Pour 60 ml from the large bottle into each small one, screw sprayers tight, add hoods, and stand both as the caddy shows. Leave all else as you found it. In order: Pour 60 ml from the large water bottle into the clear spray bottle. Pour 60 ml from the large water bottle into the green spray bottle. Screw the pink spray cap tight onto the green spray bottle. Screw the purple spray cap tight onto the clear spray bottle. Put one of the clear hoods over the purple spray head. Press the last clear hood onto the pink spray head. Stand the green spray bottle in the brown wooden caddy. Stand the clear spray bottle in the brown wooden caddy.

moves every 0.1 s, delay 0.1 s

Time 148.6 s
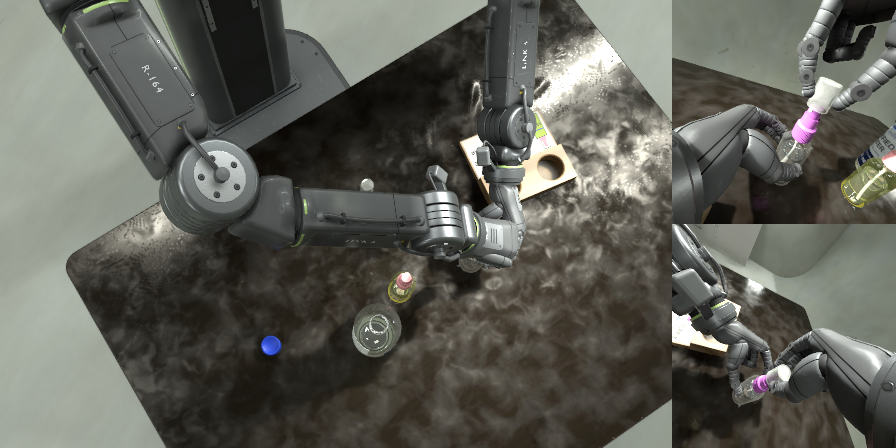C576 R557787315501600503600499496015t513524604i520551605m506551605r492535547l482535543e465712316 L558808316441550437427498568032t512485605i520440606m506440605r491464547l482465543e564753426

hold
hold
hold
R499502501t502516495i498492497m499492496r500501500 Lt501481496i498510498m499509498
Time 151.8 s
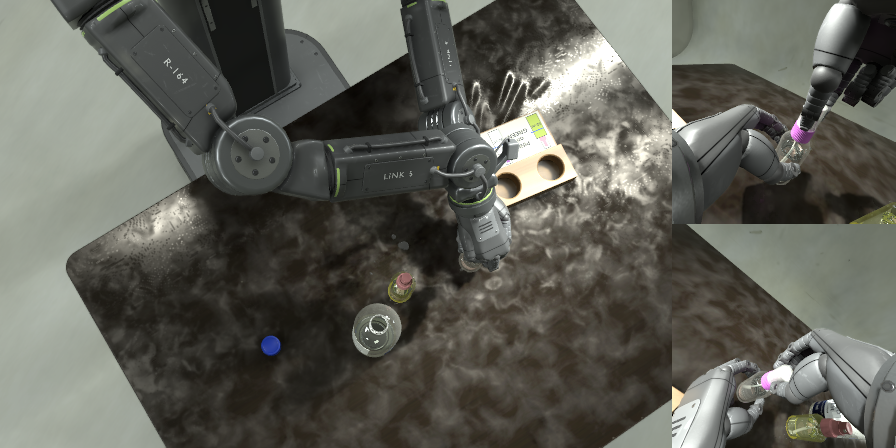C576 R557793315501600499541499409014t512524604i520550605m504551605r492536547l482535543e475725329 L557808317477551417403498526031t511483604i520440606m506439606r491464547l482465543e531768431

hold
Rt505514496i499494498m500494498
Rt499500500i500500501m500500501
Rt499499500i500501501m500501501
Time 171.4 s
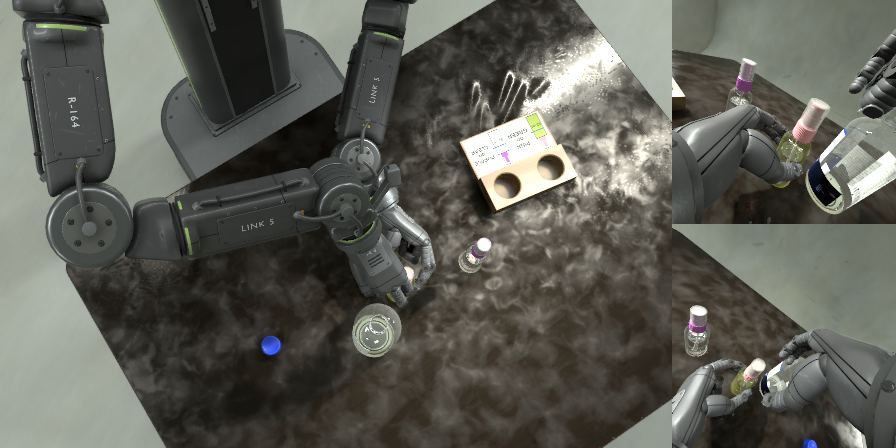C576 R516777303512599510556501417050t512508604i520571605m506570605r492534556l482533550e426720308 L528804306489543410401500512031t513485605i519441606m505441605r492464547l482465543e524768418

R463476499512483488500 L512469520499498500500
R463476499512483488500 L520469532499497500500
R463475499512483488500 L527469543499496500500
R464476498511483489500 L531469550500495500500e522499547
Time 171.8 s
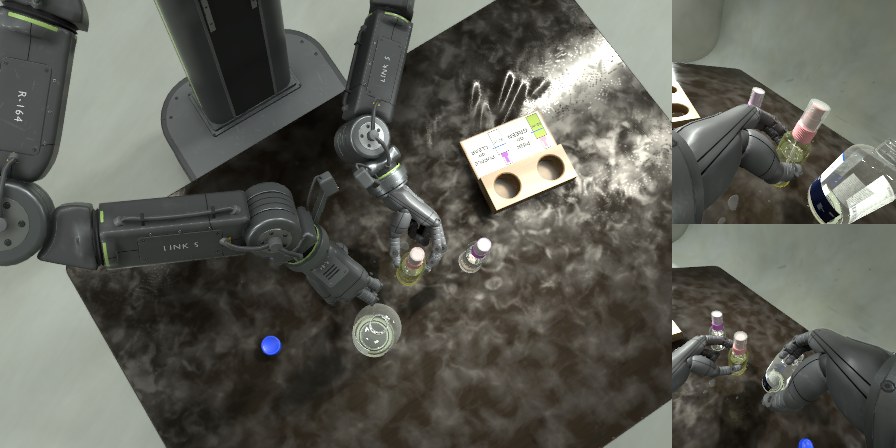C576 R505770303521595524570503428050t512508604i520571605m506570605r492534556l482533550e405713309 L533795314491543410400500510031t512485605i519441606m505441605r492464547l482465543e528769429

R466477498511483489500 L533470553500495500500e524496549
R470479497510485490500 L534471553500494500500e525492548
R476483498508488491500 L535473551499494499500e524489546
R483487498506492493500 L538478549499494499500
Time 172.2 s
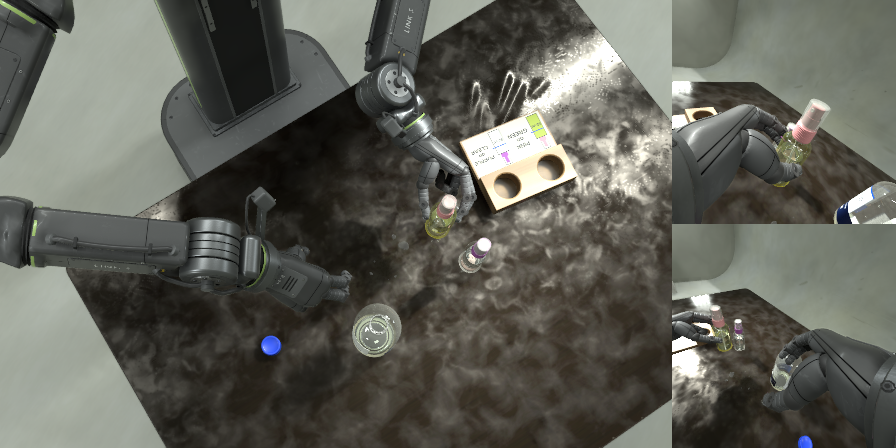C576 R495763303526589539582501442050t513508604i520571605m506570605r492534556l482533550e393706312 L544785331496543410400500504031t512485605i519441606m505441605r492464547l482465543e537767445

L541487544499494500500
R496496500 L547498538500495500500
L552510531500495500500e522484526
L556519526500494499500e521485519
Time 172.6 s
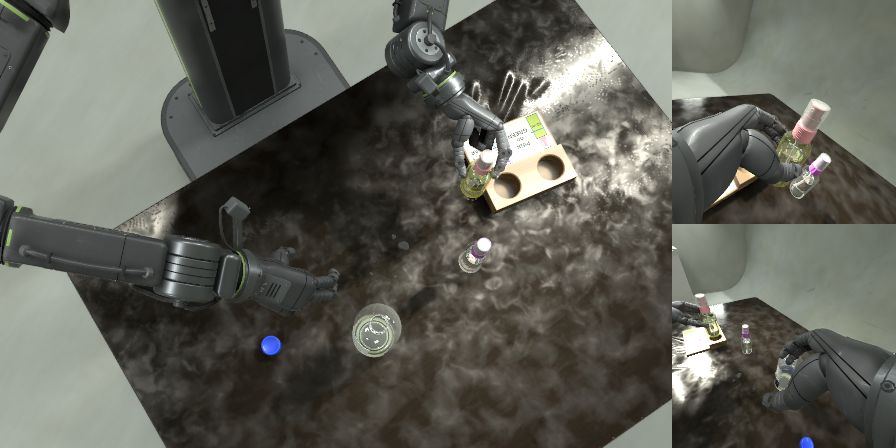C576 R492761302528586542584500445050t512508604i520571605m506570605r492534556l482533550e390705313 L559783344501543410400500498031t512485605i519441606m505441605r492464547l482465543e544761457

L558525523500494499500e508492514
L558526522500494500500e492500509
L556527521500494500500e479507505
L551525520500495500500e475510499
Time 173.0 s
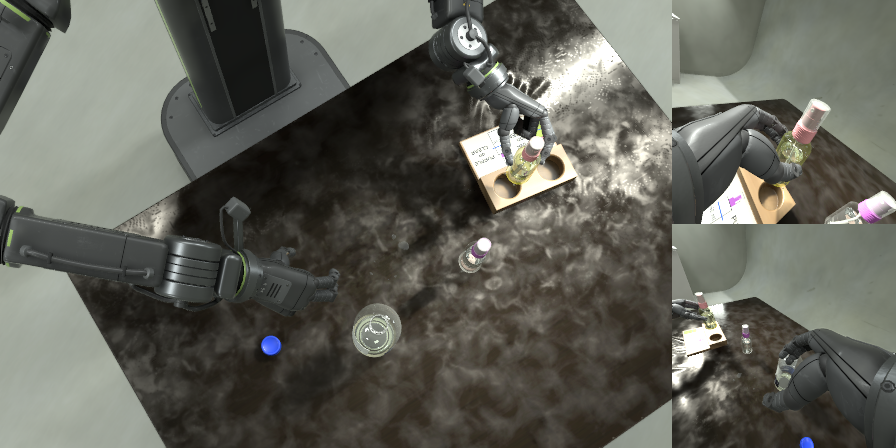C576 R492761302527586542584500445050t513508604i520571605m506570605r492534556l482533550e390705313 L579791351507543410400500492031t512485605i519441606m505441605r492464547l482465543e544760461

L541521517500496500500e480509495
L529515512500497500500
L516508507
hold
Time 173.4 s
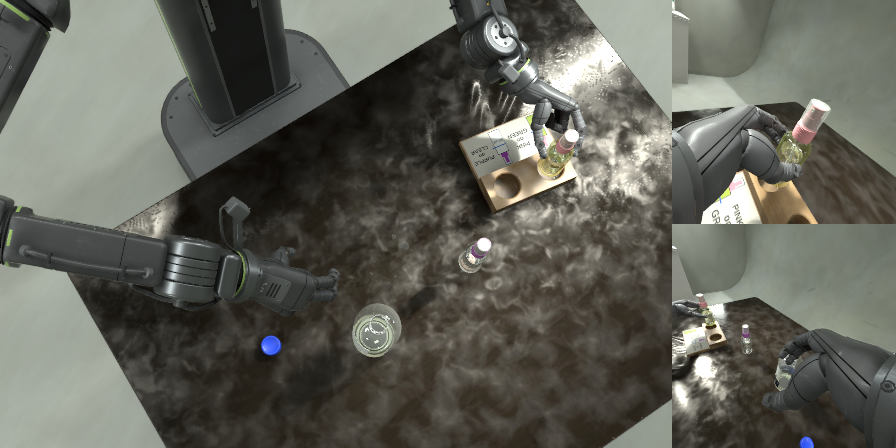C576 R492761302527586542584500445050t512508604i520571605m506570605r492534556l482533550e390705313 L591797355510543410401500489031t512485605i519441606m505441605r492464547l482465543e539762460

hold
hold
L500500501501499500500
L500502500502499500500
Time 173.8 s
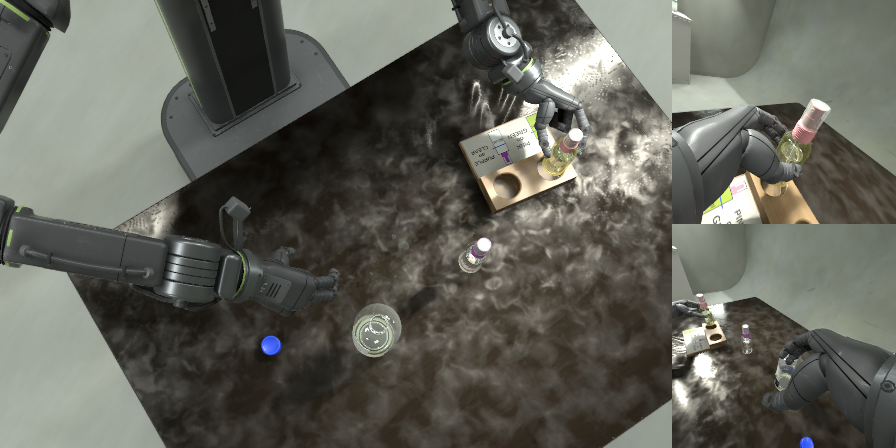C576 R492761302527586542584500445050t513508604i520571605m506570605r492534556l482533550e390705313 L591798355511543410401500488031t512485605i519441606m505441605r492464547l482465543e539762460

L500504500503500501500
L499506500504500501500
L499506500
L499506500502500501500
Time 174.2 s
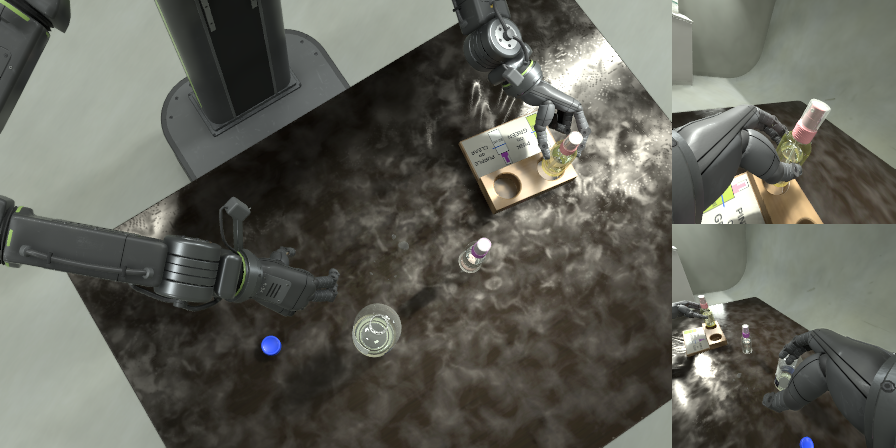C576 R492761302527586542584500445050t512508604i520571605m506570605r492534556l482533550e390705313 L591800355511547412401500488031t512485605i519441606m505441605r492464547l482465543e540762459

L500506501
L500506501
L500507501
L500508501
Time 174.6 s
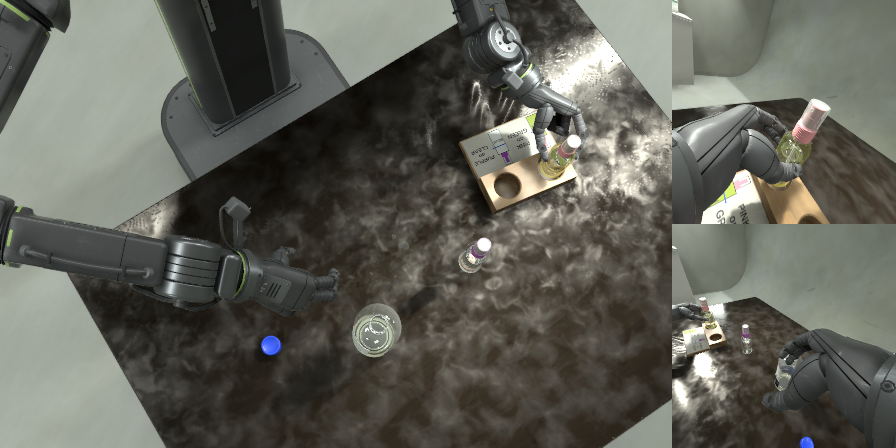C576 R492761302527586542584500445050t513508604i520571605m506570605r492534556l482533550e390705313 L591802355510547412401499488031t512485605i519441606m505441605r492464547l482465543e540763459

L500508501
L499508501
L499508501
L499508501
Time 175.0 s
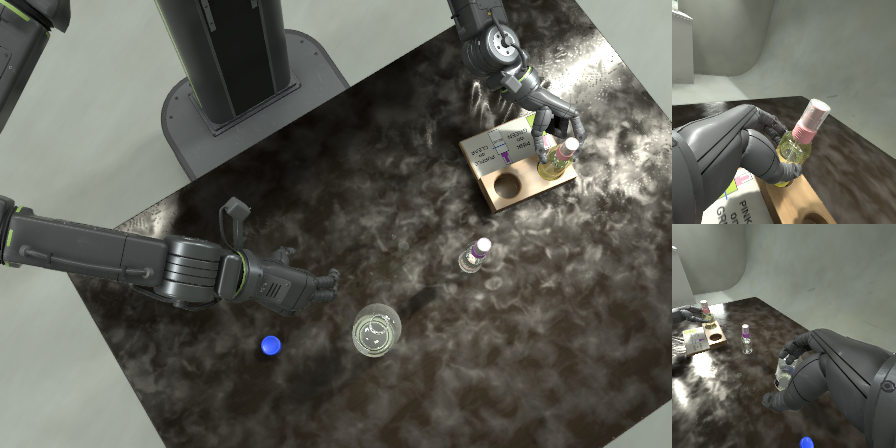C576 R492761302527586542584500445050t512508604i520571605m506570605r492534556l482533550e390705313 L591805355510547413401499488031t512485605i519441606m505441605r492464547l482465543e538764457

L500507501
L500505501
L500503501
hold
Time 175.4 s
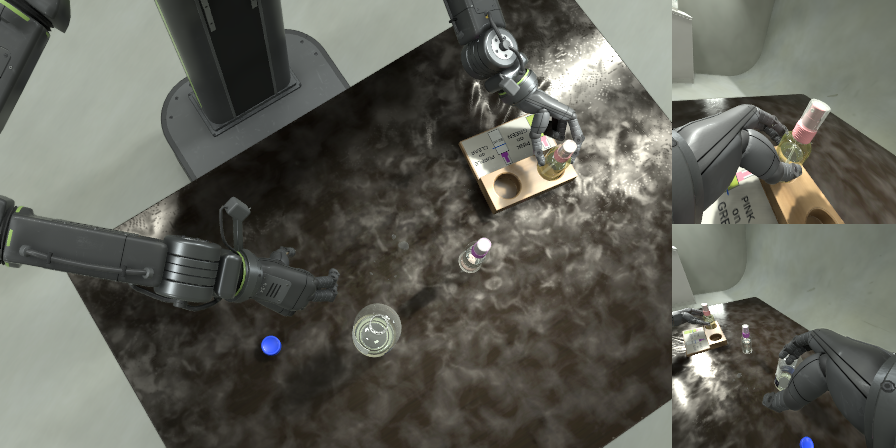C576 R492761302527586542584500445050t513508604i520571605m506570605r492534556l482533550e390705313 L591807355510547412401499488031t512485605i519441606m505441605r492464547l482465543e537764456

hold
hold
hold
hold
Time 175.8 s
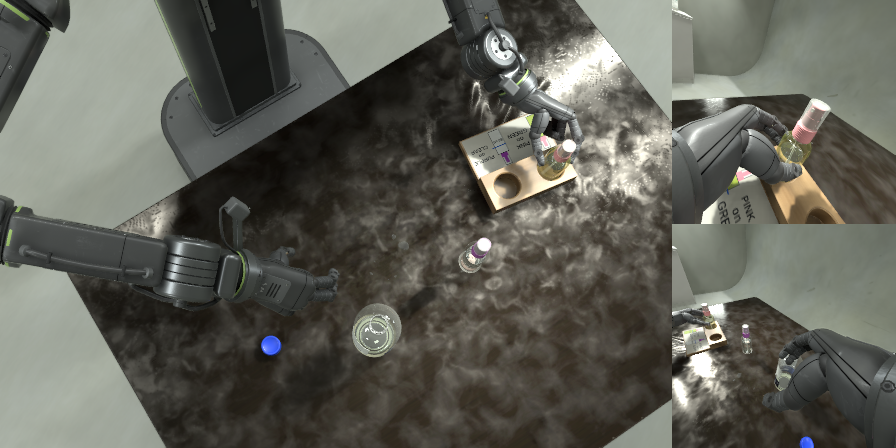C576 R492761302528586542584500445050t513508604i520571605m506570605r492534556l482533550e390705313 L591807355510547412401499488031t512485605i519441606m505441605r492464547l482465543e537764456

hold
hold
hold
hold
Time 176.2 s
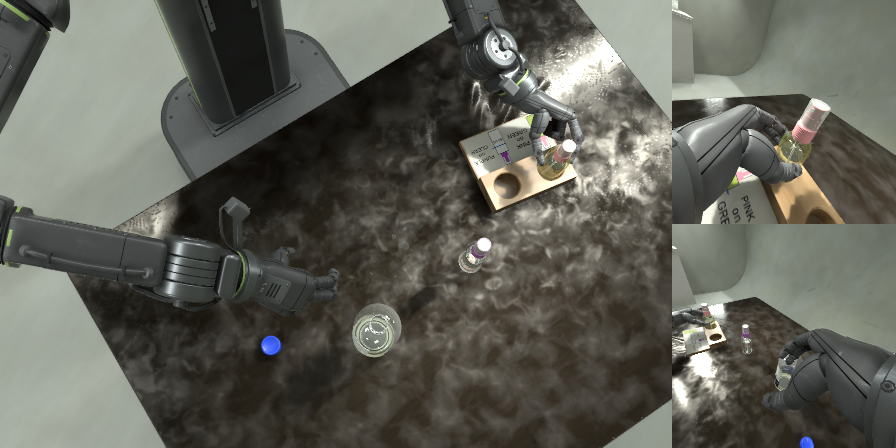C576 R492761302527586542584500445050t512508604i520571605m506570605r492534556l482533550e390705313 L591807355510547412401499488031t512485605i519441606m505441605r492464547l482465543e537764456

hold
hold
hold
Lt501484497i499509498m500507498
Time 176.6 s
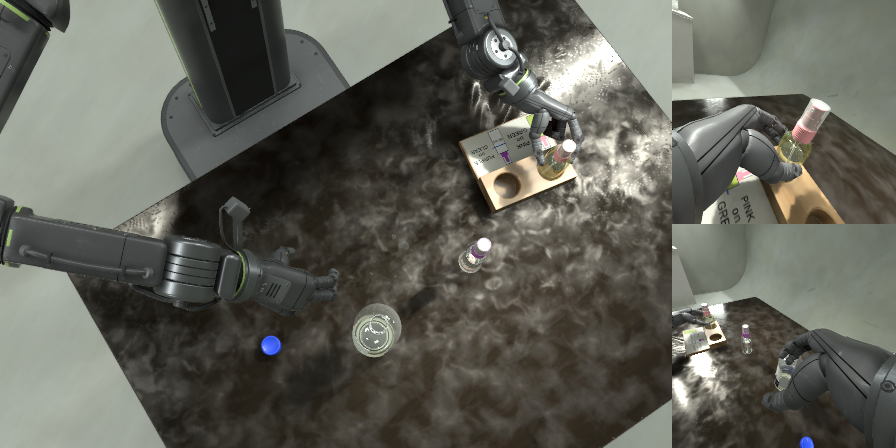C576 R492761302527586542584500445050t513508604i520571605m506570605r492534556l482533550e390705313 L591807355510547412401499488031t512485605i519441606m505441605r492464547l482465543e537764456

Lt500497500i500502500m500501500
Lt500501500i500499500m500499500
Lt500501500i500498500m500498500
Lt500501500i500498500m500498500
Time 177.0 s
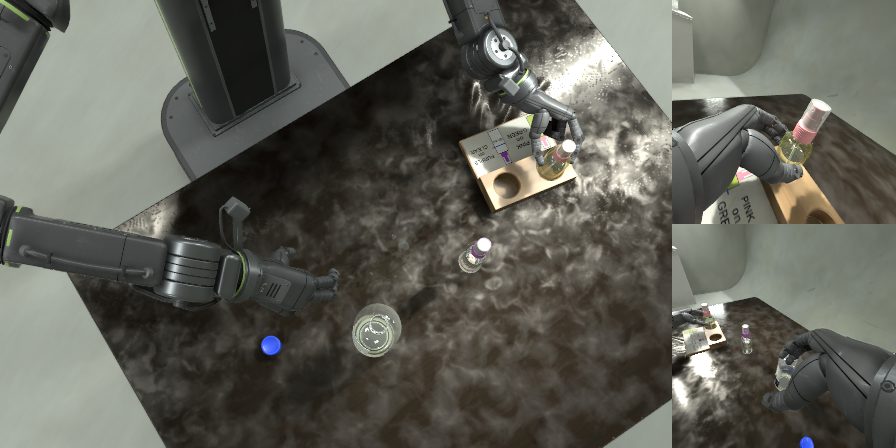C576 R492761302527586542584500445050t513508604i520571605m506570605r492534556l482533550e390705313 L591807355510547413401499488036t512488605i520439606m505440605r492464547l482465543e537764456

Lt500502500i500497500m500498500
Lt500506500i500492500m500493500r500500501l500500501
Lt500510499i500488499m500488500r500501503l501502503
Lt500509499i500487499m500487500r500502506l500502504
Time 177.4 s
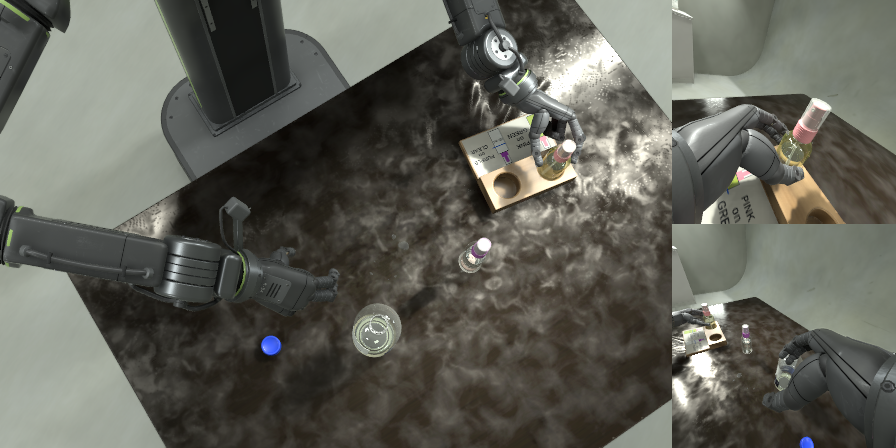C576 R492761302527586542584500445050t512508604i520571605m506570605r492534556l482533550e390705313 L591807355510547413401499488048t512493605i520432606m505433605r492465548l482466544e537764456

Lt500506500l500501502
Li500496500m500495500r500500503l500500501
Lr500500502l501500501
Lr500500502
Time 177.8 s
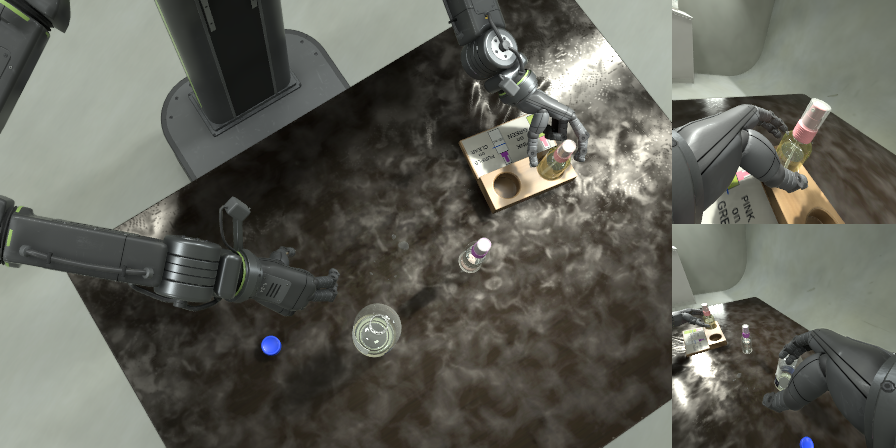C576 R492761302527586542584500445050t513508604i520571605m506570605r492534556l482533550e390705313 L591807355510547413401499488062t512499605i520423605m505424605r492466553l482467547e537764456

hold
Lr500500502l500500501
Ll500500501
L499498503l500500501
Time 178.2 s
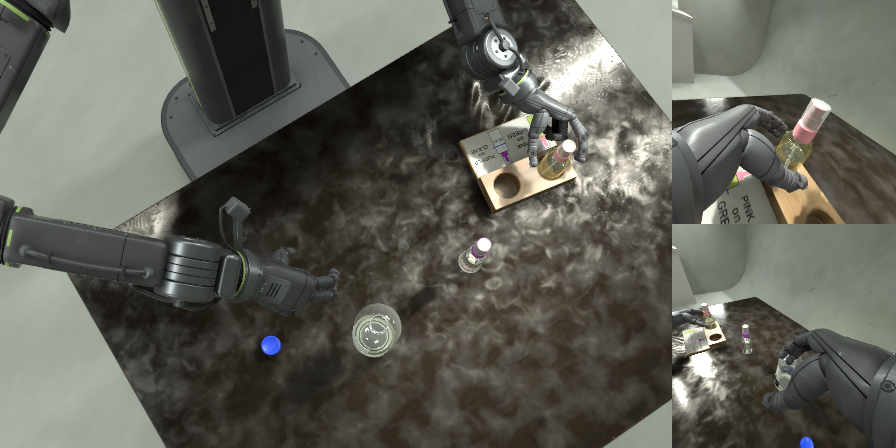C576 R492761302527586542584500445050t513508604i520571605m506570605r492534556l482533550e390705313 L591807355510547413401499488063t512499605i520424605m505423605r492466555l482467548e537764456

L499496508l500500502
L498493517
L496487528
L488484536500501500500
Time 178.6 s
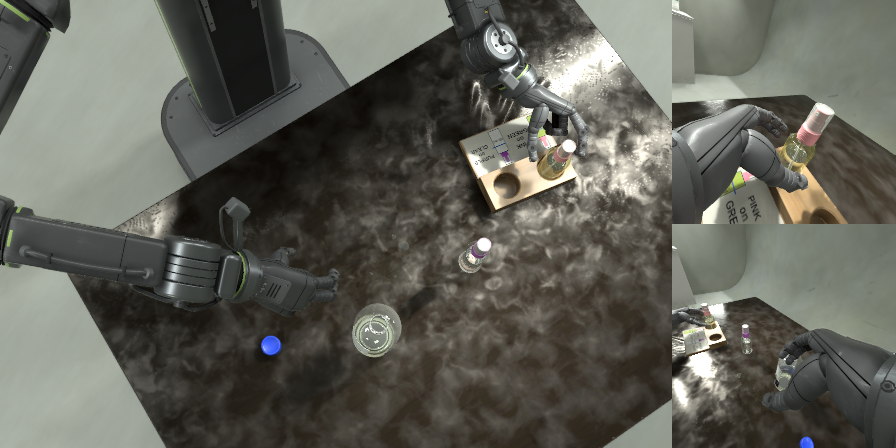C576 R492762302527586542584500445050t513508604i520571605m506570605r492534556l482533550e390705313 L591805359510547413401499488063t512499605i520424605m505423605r492466556l482467550e536763461

L474482536499504500500
L460486528499507500500e471489535
L448492516498509499500e461495525
L446498502498509499500e461500512
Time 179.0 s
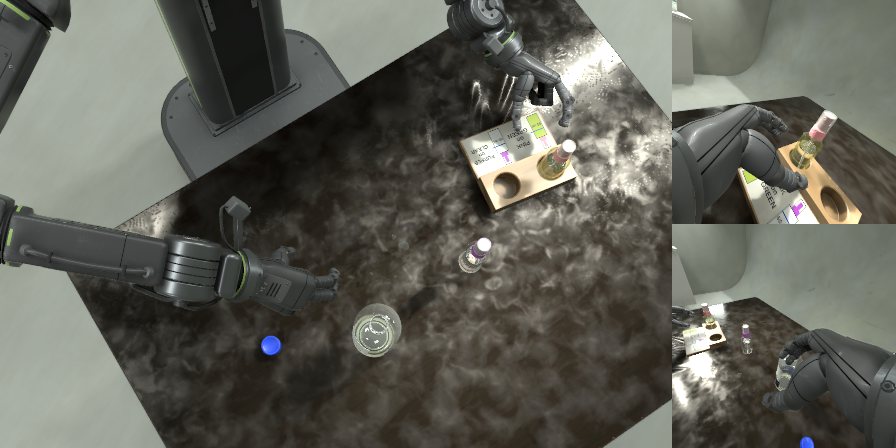C576 R492761303527586542584500445050t512508604i520571605m506570605r492534556l482533550e390705313 L580800369505547412400499494063t512499605i520424605m505423605r492466556l482467550e529759473

L451501486498509499500
L461502471498510500500
L474503455498510500500
L483504445498510500500
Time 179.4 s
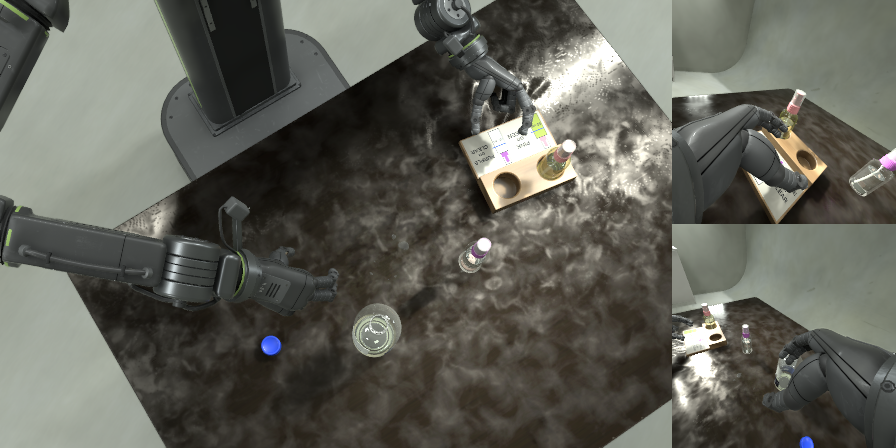C576 R492761302528586542584500445050t512508604i520571605m506570605r492534556l482533550e390705313 L565801362496545411400500504063t512499605i520424605m505423605r492466556l482467550e523761470

L489504438498510500500e524516454
L491504437498510500500
L492503438499510500500
L493503445499509500500
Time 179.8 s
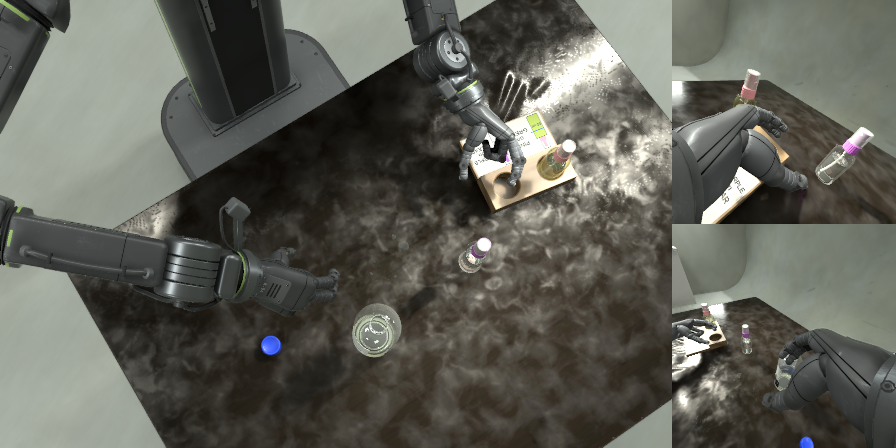C576 R492762302527586542584500445050t513508604i520571605m506570605r492534556l482533550e390705313 L561803341486543411401500516063t512499605i520424605m505423605r492466556l482467550e529767454

L495502456499507500500
L496501469499505500500
L498500483
hold
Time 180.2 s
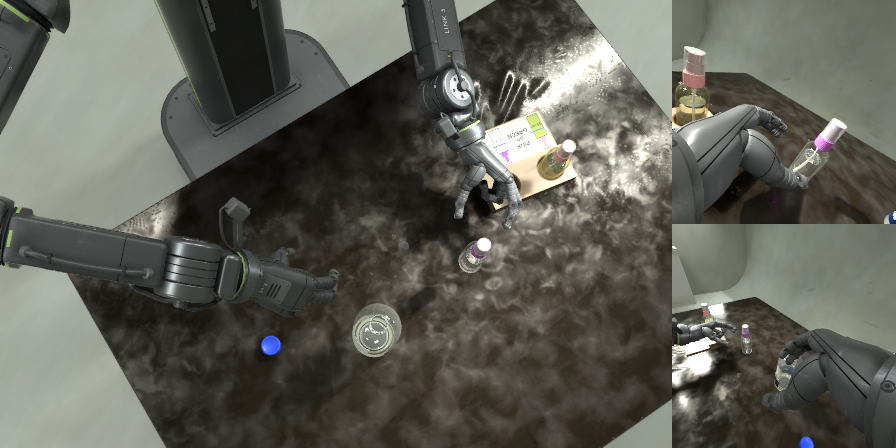C576 R492762302527586542584500445050t512508604i520571605m506570605r492534556l482533550e390705313 L559803328480542411402501522063t512499605i520424605m505423605r492466556l482467550e532768443

hold
hold
hold
hold
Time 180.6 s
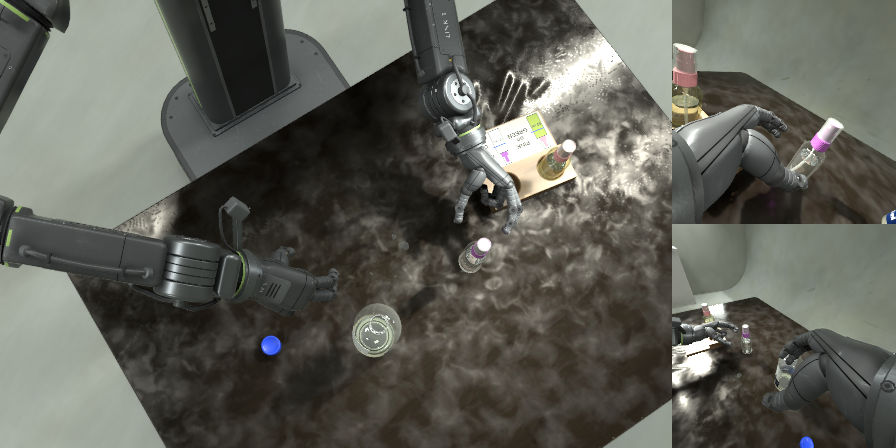C576 R492761302528586542584500445050t513508604i520571605m506570605r492534556l482533550e390705313 L559803328480542412403500522063t512499605i520424605m505423605r492466556l482467550e532768443

L498503495t500497500i500505500m500504500
L497507488t500496500m500505500
L495510480i500505500m500505500
L495511477t500496500i500505500m500505500e492502471
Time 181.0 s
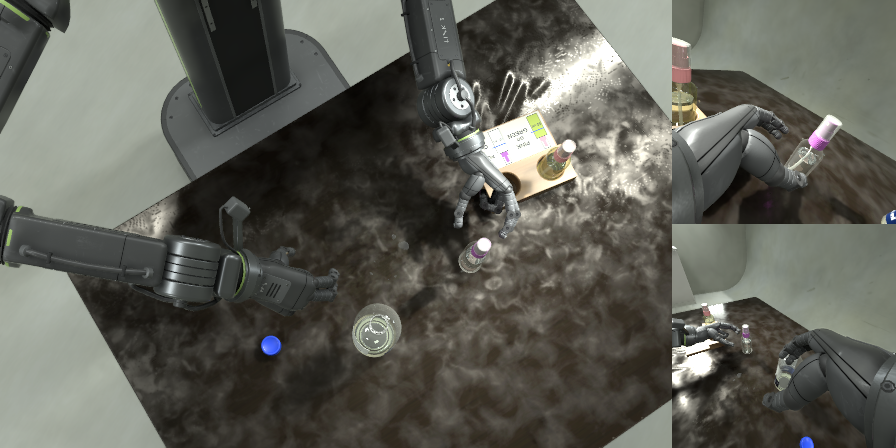C576 R492761302527586542584500445050t513508604i520571605m506570605r492534556l482533550e390705313 L558806323480542412403500523054t512495605i520429605m505428605r492466556l482467550e530769439

L495510478t500496500i500505500m500505500e493501473
L495508482i500505500m500505500e494501478
Lt500496500i500505500m500505500e495501485
Lt500496500i500505500m500505500
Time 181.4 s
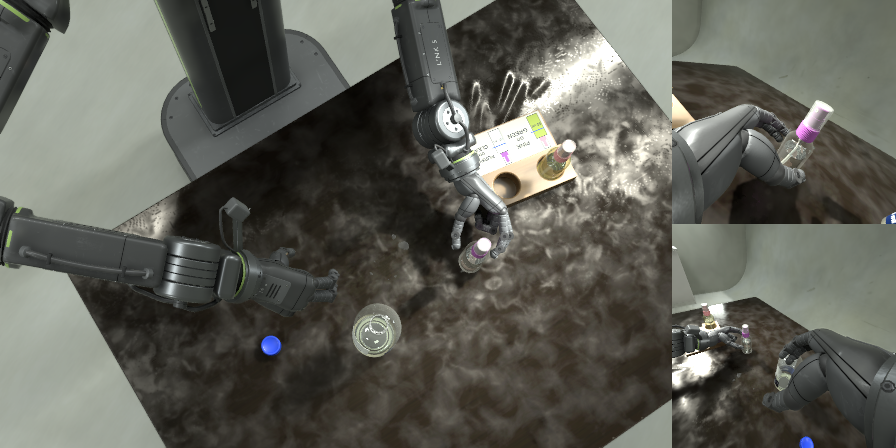C576 R492762302527586542584500445050t513508604i520571605m506570605r492534556l482533550e390705313 L557808317480542412403500522045t512492605i520434605m505433605r492466556l482467550e527769431

Lt500496500i500505500m500505500
L500500501t500496500i500505500m500505500
Lt500496500i500505500m500505500
Lt500495500i500505500m500505500
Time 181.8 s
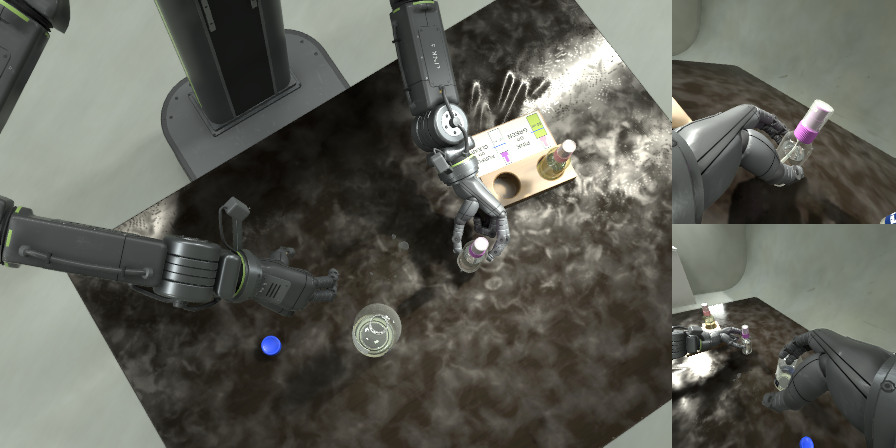C576 R492761302528586542584500445050t513508604i520571605m506570605r492534556l482533550e390705313 L557808317480542412403500522036t512487605i520439605m505439605r492466556l482467550e527769431

Lt500500499i500499500m500503500
L500498501t501493499i500503499m500503499r500500499
L500494501t501486498i499506499m500505498r500500497l500500498
L500488501t501480496i499509498m500508497l501500498
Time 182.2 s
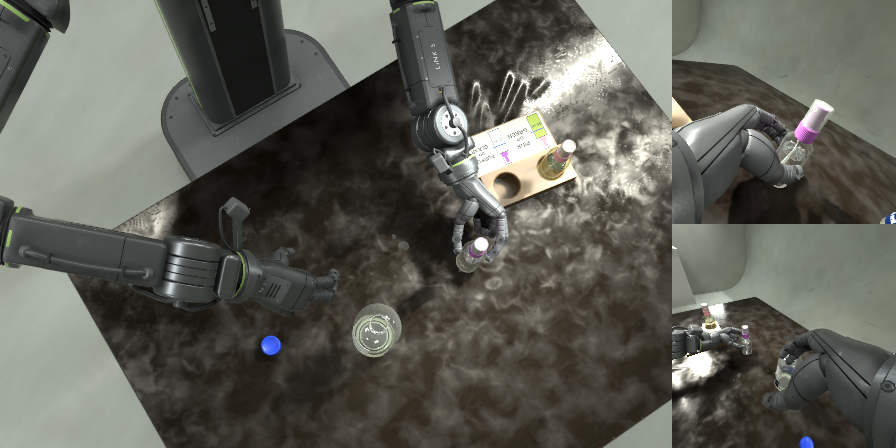C576 R492762302528586542584500445050t512508604i520571605m506570605r492534556l482533550e390705313 L557808317480542412403500522033t513486604i520440605m505441605r492466555l482467550e527769431

L501480504500499500500
L501475509500498500500t502481496i499511498m499510497r500500498l501500498
L502474522500495501500r500500498
L503476536500491501500r500500498l500500498
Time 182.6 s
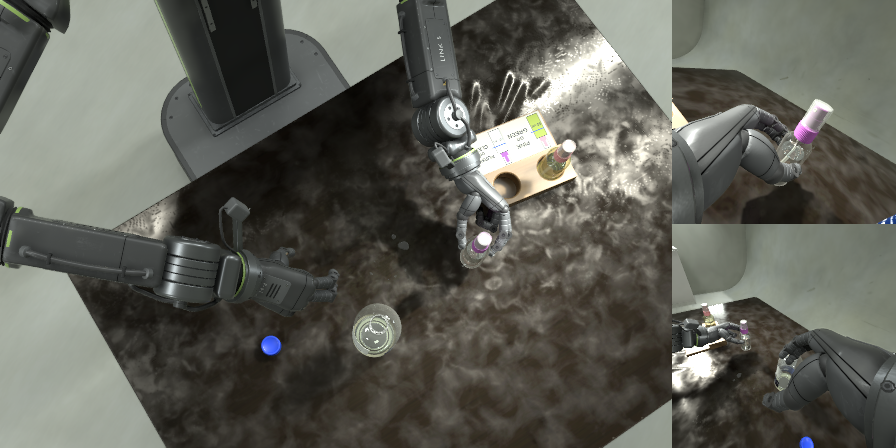C576 R492762302528586542584500445050t512508604i520571605m506570605r492534556l482533550e390705313 L557800321483543411402500519030t512485604i520442606m505442605r492466551l483467547e531769436

L505479549500487500500m500509497r500500498l500500498
L508483557500484500500e478498544
L519491556499483500500r500500498l500500498e478497538
L529499550499483500500e482497528
